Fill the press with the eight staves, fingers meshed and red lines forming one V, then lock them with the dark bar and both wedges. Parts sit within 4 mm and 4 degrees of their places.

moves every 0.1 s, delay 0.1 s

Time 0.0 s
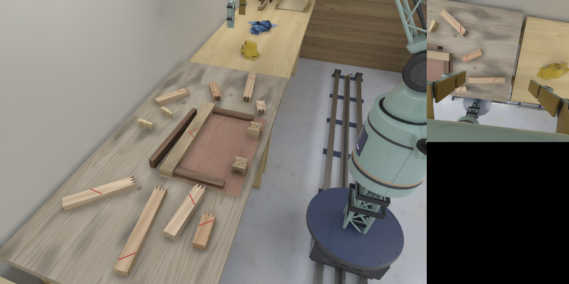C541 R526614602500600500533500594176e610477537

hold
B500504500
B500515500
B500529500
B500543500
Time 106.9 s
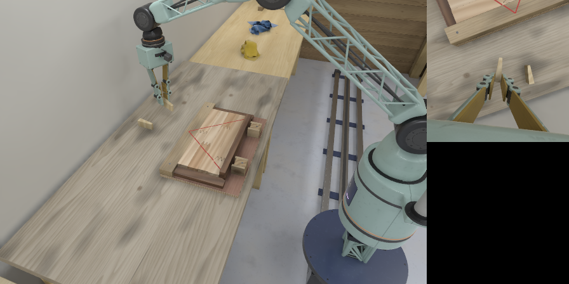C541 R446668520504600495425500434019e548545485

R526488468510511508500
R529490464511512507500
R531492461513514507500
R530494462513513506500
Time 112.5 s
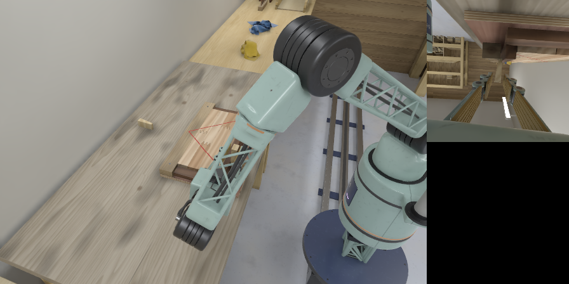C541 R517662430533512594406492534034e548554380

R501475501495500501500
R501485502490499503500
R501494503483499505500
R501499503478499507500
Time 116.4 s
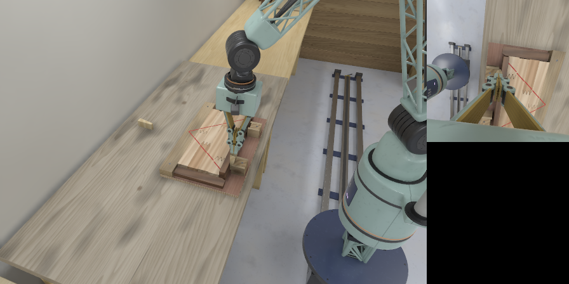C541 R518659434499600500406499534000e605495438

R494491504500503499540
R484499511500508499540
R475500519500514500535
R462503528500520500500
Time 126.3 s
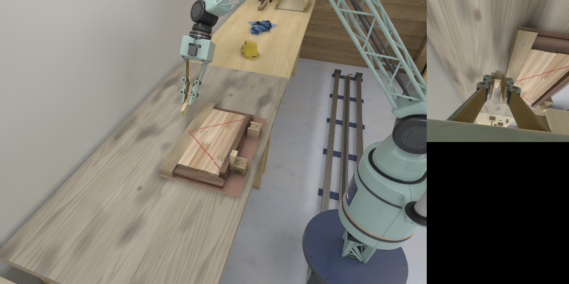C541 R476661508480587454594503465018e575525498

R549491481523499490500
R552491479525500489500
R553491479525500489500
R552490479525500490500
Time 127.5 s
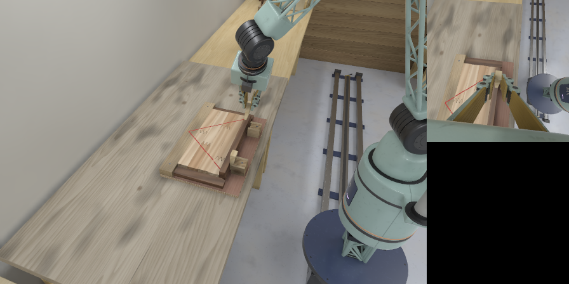C541 R535652485507589545594509467018e611492444

R506510498502501497500
R501507500
hold
R500500500
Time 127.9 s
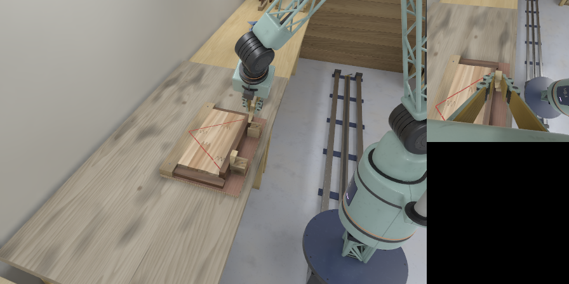C541 R538655485511587548594507467018e607494442

hold
hold
R500506500501500501500
R499511499501501502500
R499512500
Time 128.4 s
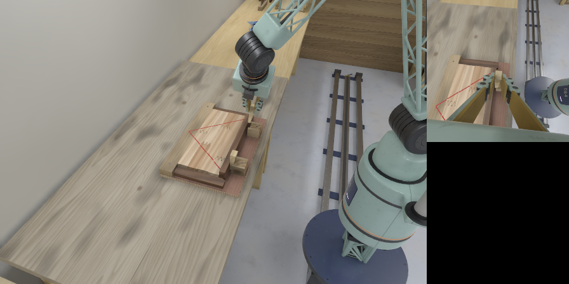C541 R538656485510587548594507466018e607494442

R500508501
R501505502501500500500
R500502501504500499500
R499502497509500497500
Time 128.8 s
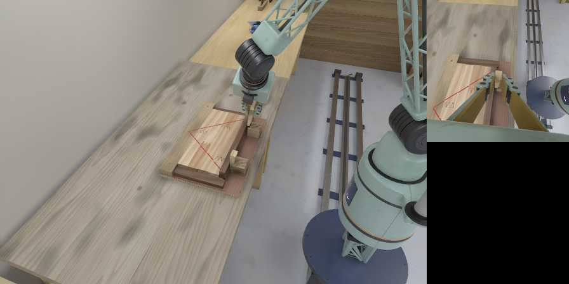C541 R537660485510587549594509466018e604495442

R497503493514501495500
R496505491516501494500
R496506491514501494500
R497508493509501496500
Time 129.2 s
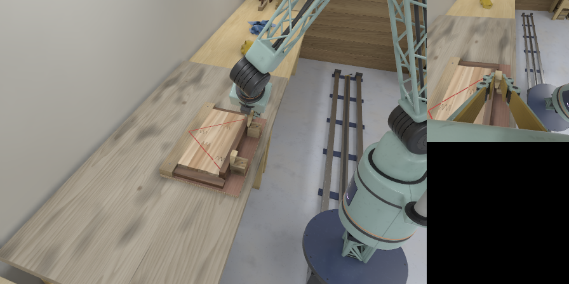C541 R537661483515576563594510466018e593500435

R497510496
R499509499498500501500
hold
hold
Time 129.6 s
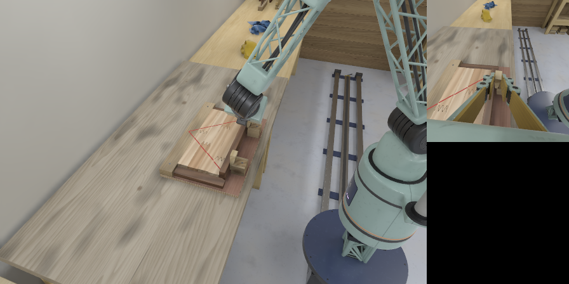C541 R536662481518568571594510466018e584506430

R500506500497500500516
hold
hold
hold
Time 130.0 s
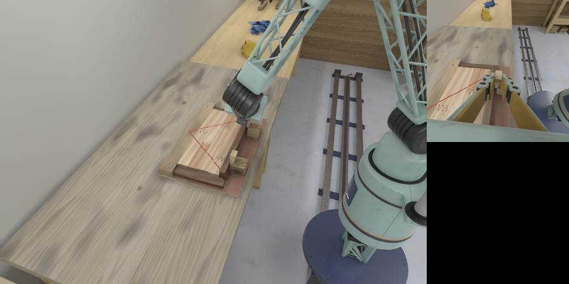C541 R536662481518569570594509466018e585505430

R500501501
hold
R500499500
R500493500
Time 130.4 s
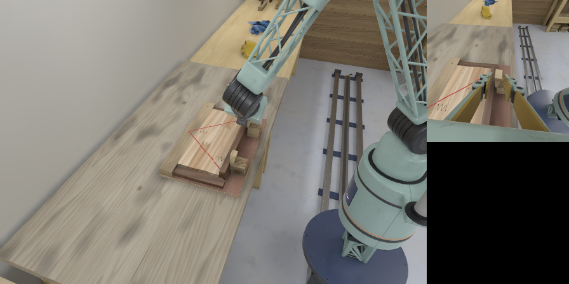C541 R536664481518570569594509466034e584506430

R500486500
R500478500
R500474500499500501500
R501480502494499502500
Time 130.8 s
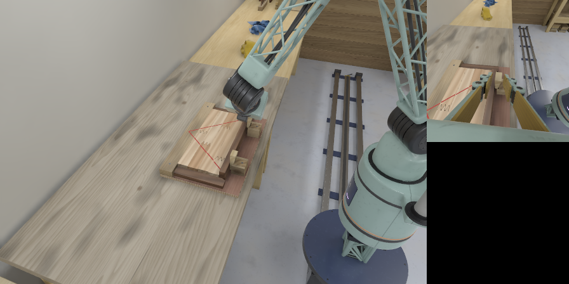C541 R536658481518570569594509466034e589503431

R501489503488499503466
R502497505481499504500
R502501505477499505500
R503501506475499506500
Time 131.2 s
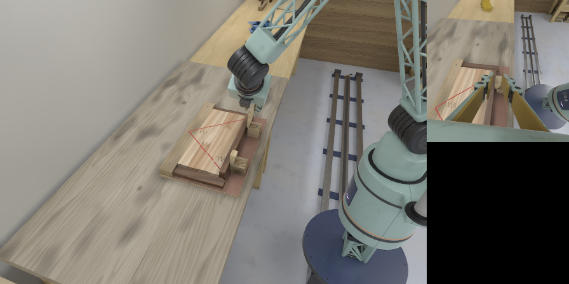C541 R536653482514581557594507466020e602496438

R502501505475499507500
R502501505476499507500
R501502505477499507500
R501502504479499506500
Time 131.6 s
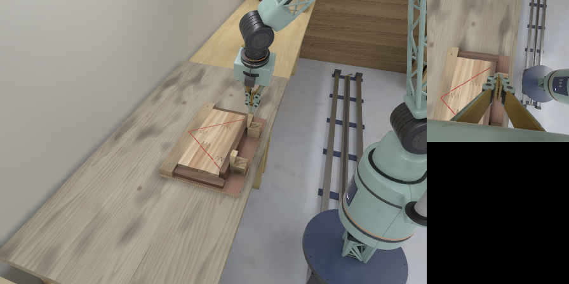C541 R537653484507596526594502466000e616490449

R501503503483500505500
R500506502489500503500
R500510501495500501500
R499512500
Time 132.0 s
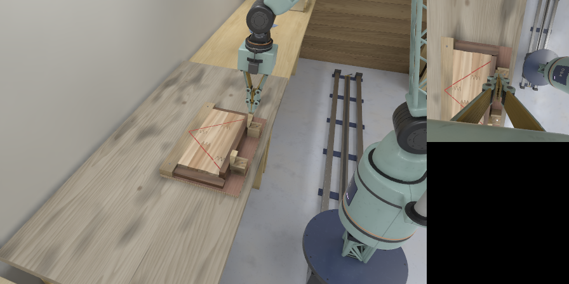C541 R537655486500600501594500466000e619490457

R500512500
R500515500
R501519500
R501520499
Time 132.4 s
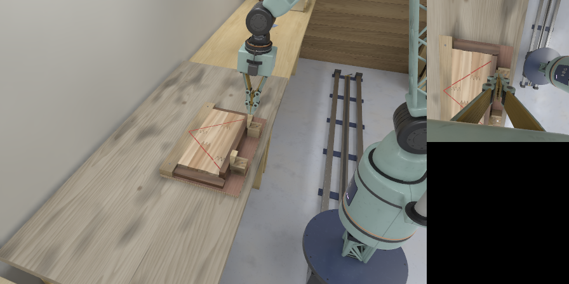C541 R537657486500600500594500467000e617491458

R502520499
R502520499
R502519499
R502516499
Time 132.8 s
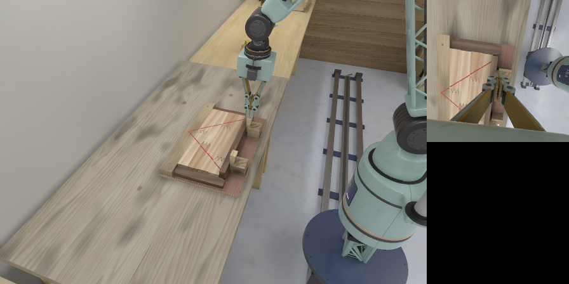C541 R536662486499600500594501466000e614492460

R502513499
hold
hold
R502505499
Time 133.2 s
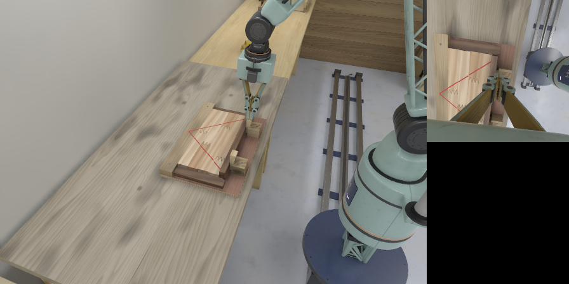C541 R536664486499600500594501466000e613492460

R502497499
R502482499
R499465500500500499540
R493452502500500500540
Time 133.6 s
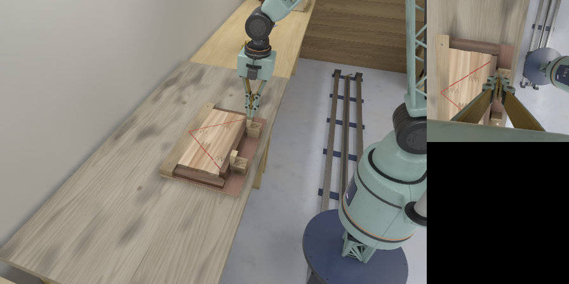C541 R537659486500600500594500466000e615492459

R485448505500500500540
R482453507500500499540
R481462508500500499540
R485475506500500499540
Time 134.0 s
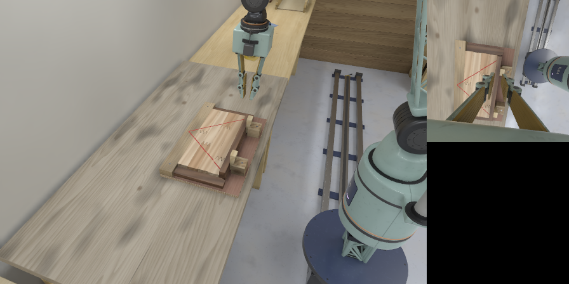C541 R531638488500600500594501467029e624488456

R490484504500500500540
R495493502500500500529
hold
R499500500
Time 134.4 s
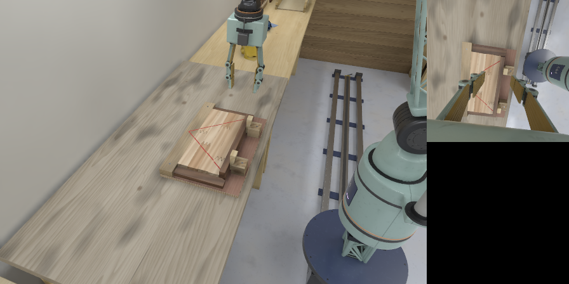C541 R527632489500600500594500467080e624488456

hold
hold
hold
hold
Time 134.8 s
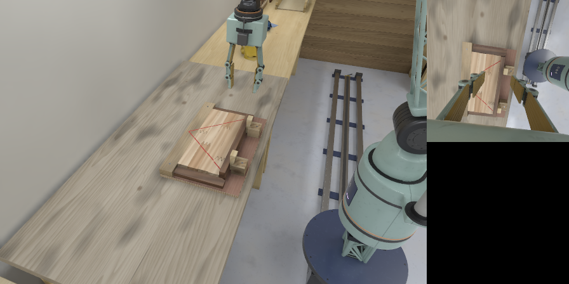C541 R527632489500600500594500467080e624488456

hold
hold
hold
hold
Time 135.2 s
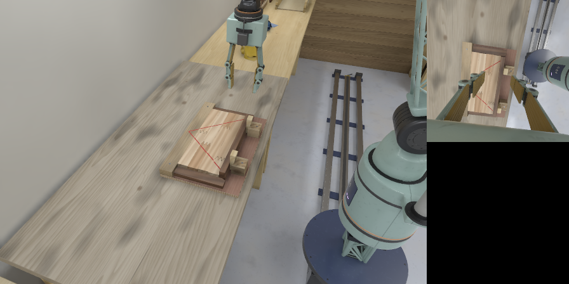C541 R527632489500600500594500467080e624488456

hold
hold
hold
hold
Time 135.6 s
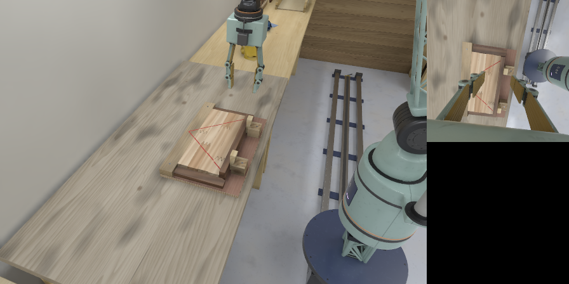C541 R527632489500600500594500467080e624488456

done
